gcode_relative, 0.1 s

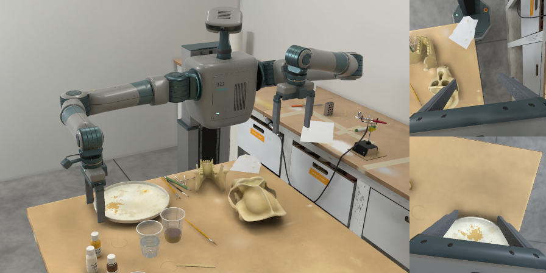R 448 -709 24, 0 0 -100, -100 0 0, 117. L 555 -5 233, 0 0 -100, 0 100 0, 128. Camera 1830 -1050 912, -80 43 -41, 47 88 2

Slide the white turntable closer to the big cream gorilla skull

T1 G91 G1 X0.2 Y-1.2 Z2.8 A0.0 B0.0 C0.0 S117.0
T2 G91 G1 X0.3 Y-1.0 Z-0.4 A-0.2 B0.0 C1.0 S128.0
